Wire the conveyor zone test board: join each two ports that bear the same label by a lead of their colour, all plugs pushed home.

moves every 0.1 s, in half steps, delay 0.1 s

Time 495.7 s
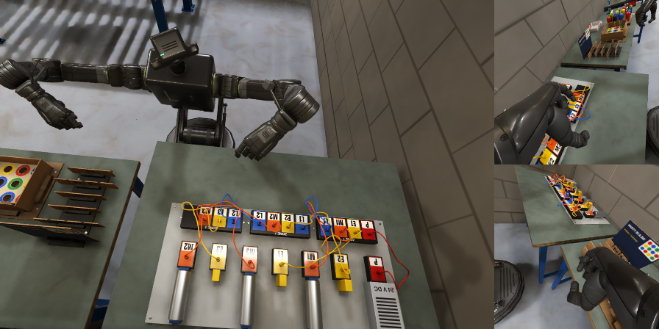C562 R352690390519597517566500425012t517528606i517566608m506543574r490540566l479539559e300689456 L510660350482597519574500567045t514495621i515412622m506457574r490460566l479461560e547660415

done
